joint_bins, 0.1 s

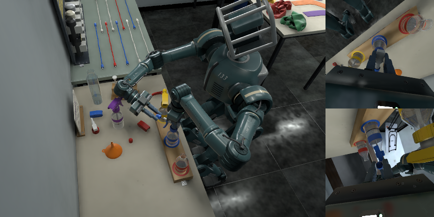R joints 74 8 -66 61 -47 91 -71, 426 92 179, -65 66 -38, -74 -66 13, 18. L joints 109 48 -91 122 -72 94 28, 357 161 185, 0 0 -100, 74 68 0, 20. Torso joints 275. Base. Camera 625 754 1087, -20 -60 -78, -96 27 4

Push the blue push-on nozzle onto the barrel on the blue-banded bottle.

128 127 128 127 129 129 127 1 128 128 128 128 128 128 128 1 128 128 128 128
